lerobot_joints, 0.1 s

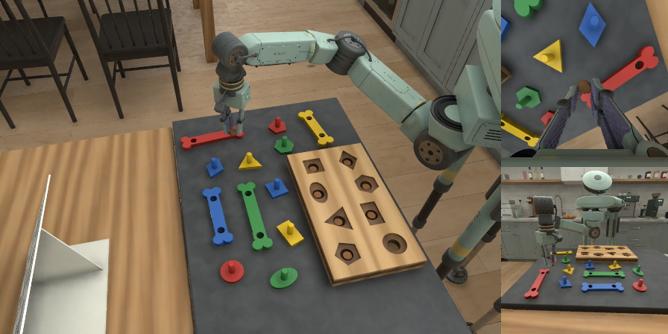R joints 40 107 -77 80 -76 105 -37, 787 15 81, 1 -1 -100, 99 -17 1, 21. Torso joints 455. Base. Camera 555 788 822, 15 -64 -75, -98 -22 -1
{"j1.pos": 40.3, "j2.pos": 106.5, "j3.pos": -77.0, "j4.pos": 79.9, "j5.pos": -76.3, "j6.pos": 105.0, "j7.pos": -37.0, "grip.pos": 18, "t1.pos": 455.0, "forward.pos": 0.0, "left.pos": 0.0, "turn_left.pos": 0.0}

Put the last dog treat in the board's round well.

{"j1.pos": 42.9, "j2.pos": 106.7, "j3.pos": -74.8, "j4.pos": 90.0, "j5.pos": -72.8, "j6.pos": 104.6, "j7.pos": -28.6, "grip.pos": 15, "t1.pos": 455.0, "forward.pos": -0.1, "left.pos": -0.1, "turn_left.pos": 0.0}
